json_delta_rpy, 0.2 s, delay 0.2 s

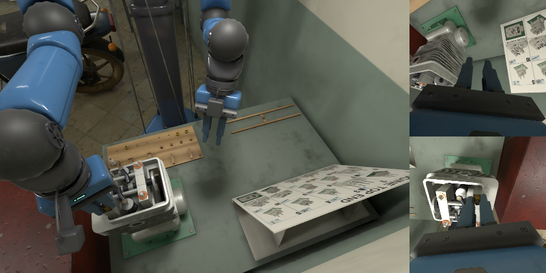R 663 -104 301, 0 0 -100, 42 -91 0, 14. L 527 137 276, 39 -17 -91, 39 92 0, 23. Base. Camera 803 73 714, -54 9 -84, 15 99 1

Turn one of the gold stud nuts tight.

{"right": {"grip": 0.31}}
